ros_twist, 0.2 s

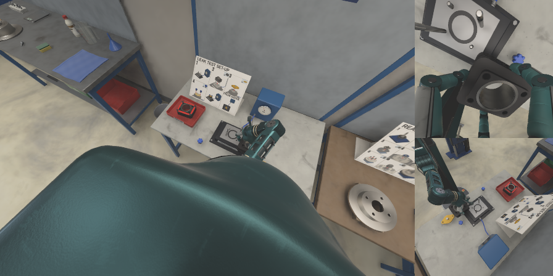R 479 10 153, 0 0 -100, 5 -100 0, 95, tips 0 -39 151, 54 31 152, -58 33 153. Base. Camera 85 31 903, 36 23 -90, 53 -85 0

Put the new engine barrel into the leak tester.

twist: {linear: {x: 0.071, y: 0.153, z: 0.152}, angular: {x: -0.02, y: 0.01, z: 0.01}}
gripper: {position: 0.081}
thumb: {thumb_x: 0.000, thumb_y: 0.000, thumb_z: 0.000}
index: {index_x: 0.000, index_y: 0.000, index_z: 0.000}
middle: {middle_x: 0.000, middle_y: 0.000, middle_z: 0.000}
cmd_vel: {linear: {x: 0.000, y: 0.000}, angular: {z: 0.00}}
